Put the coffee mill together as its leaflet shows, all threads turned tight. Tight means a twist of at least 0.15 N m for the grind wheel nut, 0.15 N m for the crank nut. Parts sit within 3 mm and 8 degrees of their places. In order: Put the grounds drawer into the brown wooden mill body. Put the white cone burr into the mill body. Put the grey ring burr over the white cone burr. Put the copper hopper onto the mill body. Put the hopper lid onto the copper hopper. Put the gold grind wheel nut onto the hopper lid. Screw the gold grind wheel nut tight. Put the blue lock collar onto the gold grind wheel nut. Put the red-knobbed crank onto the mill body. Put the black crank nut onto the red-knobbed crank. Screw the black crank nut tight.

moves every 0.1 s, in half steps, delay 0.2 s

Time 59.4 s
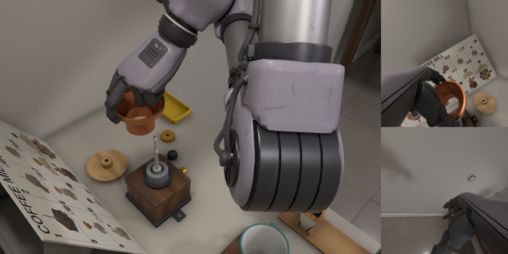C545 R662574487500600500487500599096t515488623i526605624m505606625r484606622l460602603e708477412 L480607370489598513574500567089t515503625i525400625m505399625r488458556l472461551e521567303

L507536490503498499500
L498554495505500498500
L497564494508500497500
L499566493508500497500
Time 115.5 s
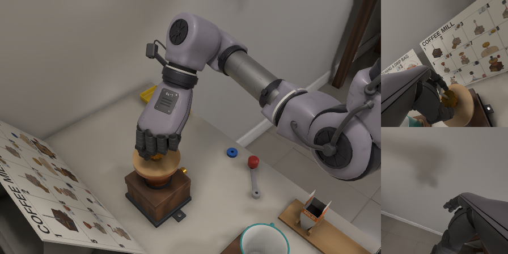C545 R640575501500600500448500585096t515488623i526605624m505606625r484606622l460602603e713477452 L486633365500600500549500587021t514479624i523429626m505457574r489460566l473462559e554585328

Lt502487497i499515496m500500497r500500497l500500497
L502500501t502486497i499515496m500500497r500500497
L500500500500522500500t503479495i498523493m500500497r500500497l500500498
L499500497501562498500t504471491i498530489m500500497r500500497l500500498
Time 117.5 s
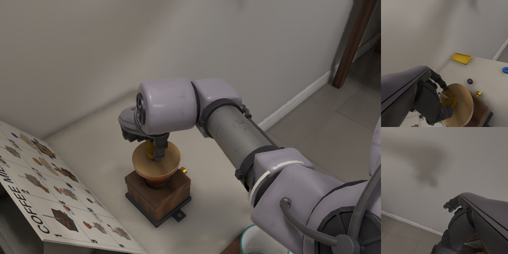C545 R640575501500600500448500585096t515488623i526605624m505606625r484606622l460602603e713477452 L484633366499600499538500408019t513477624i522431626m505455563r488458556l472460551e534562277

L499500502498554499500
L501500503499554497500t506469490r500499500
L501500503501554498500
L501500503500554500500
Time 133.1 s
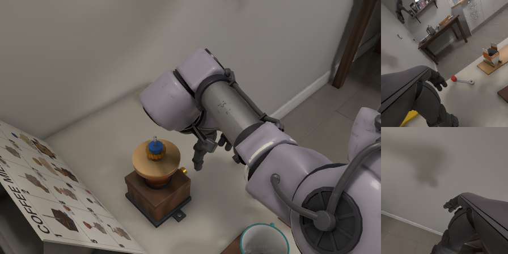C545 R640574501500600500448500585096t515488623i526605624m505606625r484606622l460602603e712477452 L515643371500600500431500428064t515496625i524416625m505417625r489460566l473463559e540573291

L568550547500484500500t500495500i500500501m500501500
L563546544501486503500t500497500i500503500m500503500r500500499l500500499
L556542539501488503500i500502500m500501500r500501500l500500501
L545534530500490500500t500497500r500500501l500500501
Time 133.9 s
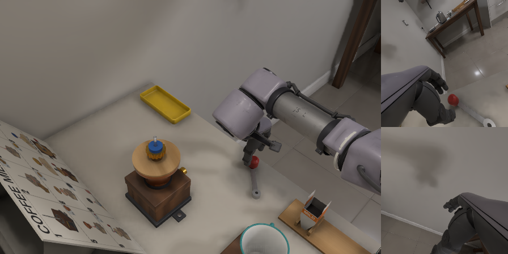C545 R640575501500600500448500585096t515488623i526605624m505606625r484606622l460602603e712477452 L540662388500600500448500415043t515484624i523425626m505425625r489460566l473463560e573585311

Lr500500501l500500501
L502500501t500499500i500502500m500502500
L500510500i500501500m500501500
L500522500t500494500i500502500m500502500l500500499
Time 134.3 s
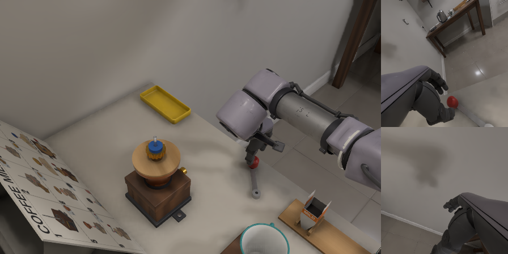C545 R640574501500600500448500585096t515488623i526605624m505606625r484606622l460602603e713477452 L541663389500600500448500414041t515481624i523425625m505426625r489460566l473463559e573585312

L500526500t500499500l500499500
L502524501t500497500i500504500m500504500l500500501
L502520501t500496500i500505500m500505500l500500501
L500516500t500496500i500505500m500505500
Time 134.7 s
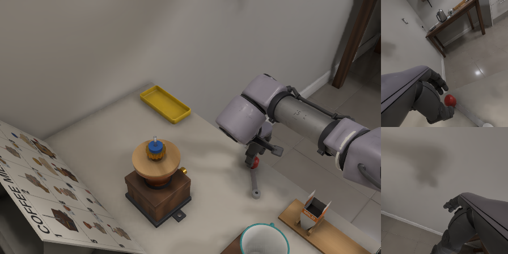C545 R640574501500600500448500585096t515488623i526605624m505606625r484606622l460602603e713477452 L541666389500600500448500414035t515477624i523427625m505428625r489460566l473462559e573585313

Lt500496500i500505500m500505500
L500502500t500496500i500505500m500505500
Lt500496500i500505500m500505500
Lt500501500i500501500m500505500
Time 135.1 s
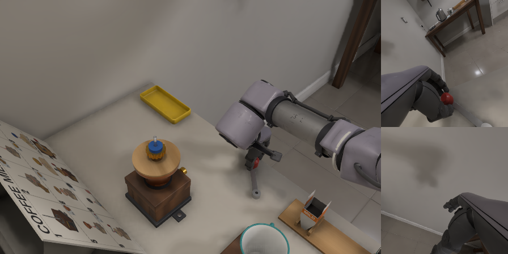C545 R640574501500600500448500585096t515488623i526605624m505606625r484606622l460602603e713477452 L541670389500600500448500414026t515474624i522433625m505434625r489460566l473462560e572586315

Lt500495499i500502499m500502499l500500499
Lt501487496i500506498m500504497r500500498l500500497
Lt502481495i499508498m500506497r500500497
Lt501486496i499506498m500505498r500500497l500500497
L497496501t501486496i499508498m500506498r500500497
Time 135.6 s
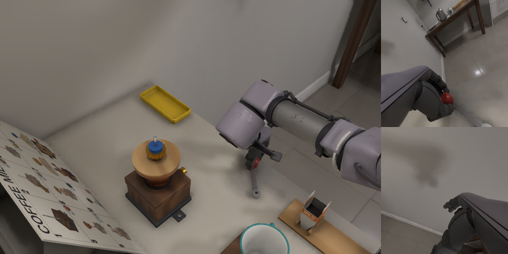C545 R640575501500600500448500585096t515488623i526605624m505606625r484606622l460602603e713477452 L541670389500600500448500414021t515472624i522436625m505437625r489460565l473462559e572586315

L491476500500498500500r500500497l500500498
L481452497500496500500r500500497l500500498
L458440494500486500500t502486496m500507497r500500497l500500498
L439436491500474500500t502484495i499509497m500508497r500499497l500499498
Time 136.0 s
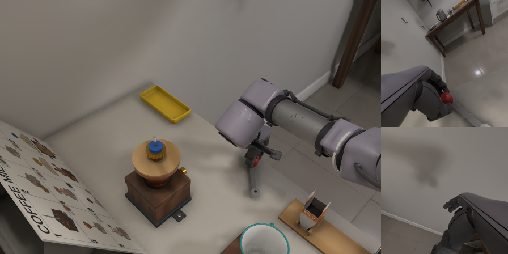C545 R640574501500600500448500585096t515488623i526605624m505606625r484606622l460602603e713477452 L540666389500600500449500414020t515471624i522436625m505437625r489460561l473462555e572585312

L428432491500470500500t502483495l500499498
L426434490500470500500t502482495i499510497m500508497r500499498l500499498
L422432493500472500500t502481494r500499498
L421432492500472500500r500499499l500499499
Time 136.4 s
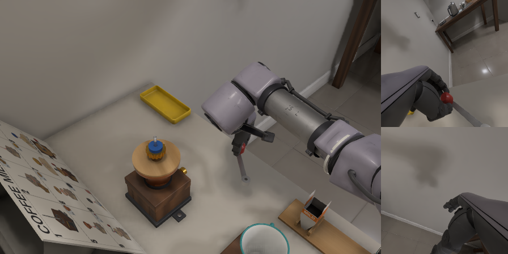C545 R640575501500600500448500585096t515488623i526605624m505606625r484606622l460602603e713477452 L529654387500600500463500407019t515471624i522436625m505437625r488459558l473462553e566584305

L421434490500470500500m500509497r500499499
L424432489500470500500
L423432491500472500500
L423434491500472500500
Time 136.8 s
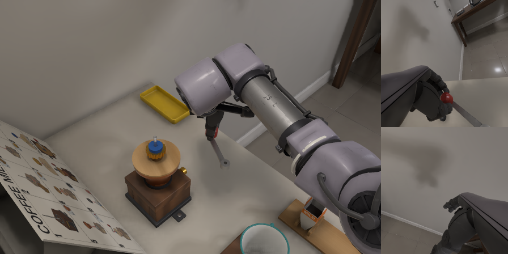C545 R640574501500600500448500585096t515488623i526605624m505606625r484606622l460602603e713477452 L512639385500600500485500401019t515471624i522436625m505437625r488457556l472460551e551579296

L419434491500470500500
L419440491500470500500
L416454492499472502500
L417472490499474502500
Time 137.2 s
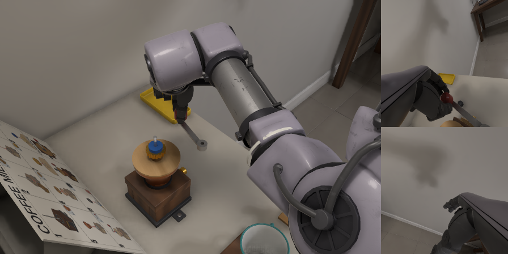C545 R640574501500600500448500585096t515488623i526605624m505606625r484606622l460602603e713477452 L495624383501600500507500400019t515471624i522436625m505437625r488457555l472460551e534570289

L424486489500476500500
L435494491500480500500
L453500495500486500500
L465502497499490502500
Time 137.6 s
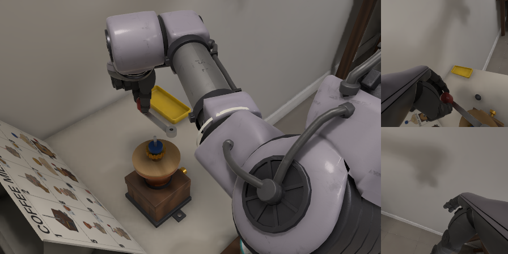C545 R640575501500600500448500585096t515488623i526605624m505606625r484606622l460602603e713477452 L477617381501600500527500404019t515471624i522436625m505437625r488457555l472460551e522561287

L481500497499494502500t503482494m500509496l500499499
L495500497
hold
hold
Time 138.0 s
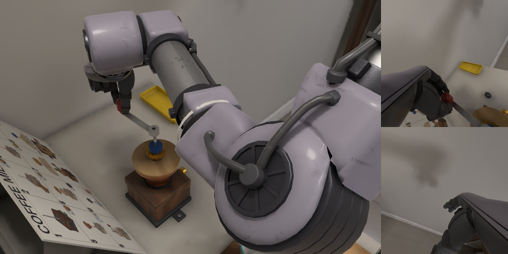C545 R640574501500600500448500585096t515488623i526605624m505606625r484606622l460602603e713477452 L469617380501600499535499406019t515471624i522436625m505437625r488457555l472460551e519560289

hold
L500502500
L500504500
L500506500
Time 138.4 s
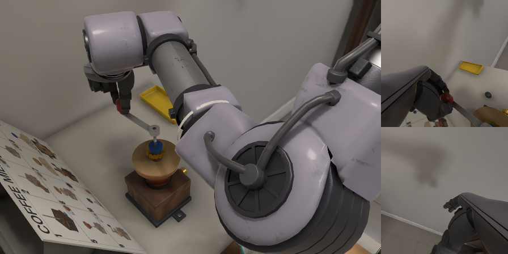C545 R640575501500600500448500585096t515488623i526605624m505606625r484606622l460602603e713477452 L469617380500600499535499406019t515471624i522436625m505438625r488457555l472459550e519560289

L500506500
L500506500
L500506500
L499506502
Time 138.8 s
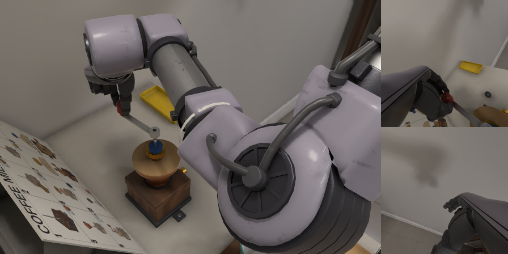C545 R640574501500600500448500585096t515488623i526605624m505606625r484606622l460602603e713477452 L469618380500600499535499406019t515471624i522436625m505438625r488457555l472459550e520561289

L501502503
L502500501
L501500498
L500502496
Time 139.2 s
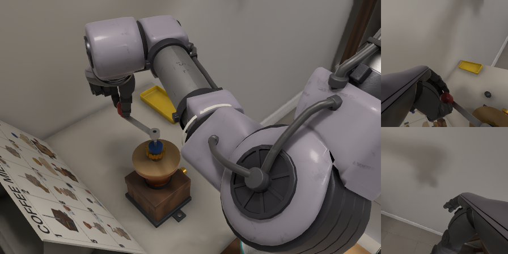C545 R640574501500600500448500585096t515488623i526605624m505606625r484606622l460602603e713477452 L469619380500600499535499406019t515471624i522436625m505438625r488457555l472459550e521562290

L497502496
L496502498
L496502503
L499504502
